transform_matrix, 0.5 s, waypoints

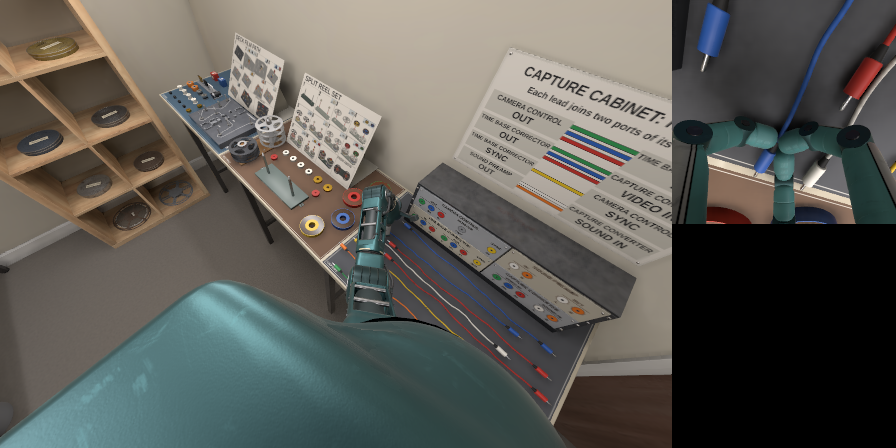R 543 249 858, 0 0 -100, -98 18 0, 5, tips 0 -16 136, 3 2 136, -11 6 135. Base. Camera 81 48 1614, 40 37 -84, 68 -73 0
matrix: -0.182 -0.983 -0.002 0.543 -0.983 0.182 -0.001 0.249 0.001 0.002 -1.000 0.858; gripper: 0.005; thumb: 0.000 -0.016 0.136; index: 0.003 0.002 0.136; middle: -0.011 0.006 0.135
base: 0.000 0.000 0.000

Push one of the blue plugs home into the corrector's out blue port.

matrix: -0.182 -0.983 -0.002 0.543 -0.983 0.182 0.000 0.249 0.001 0.002 -1.000 0.859; gripper: 0.000; thumb: 0.000 -0.011 0.134; index: -0.003 -0.002 0.132; middle: -0.007 0.004 0.133
